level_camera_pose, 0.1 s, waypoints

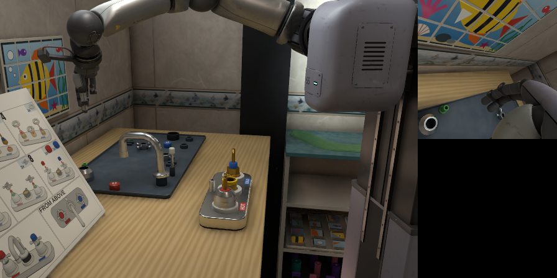R -293 192 901, 0 100 0, -33 0 94, 54, tips 12 6 104, 20 73 105, 6 73 106, -8 34 55. Base. Camera 396, 0 29 96, 100 -1 0
R427548475500600500467500594054t500500500i500500500m500500500r500500500 B500500500

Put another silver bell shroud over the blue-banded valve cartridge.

R422563480500600500478500598054i501500500m500501500r500500499
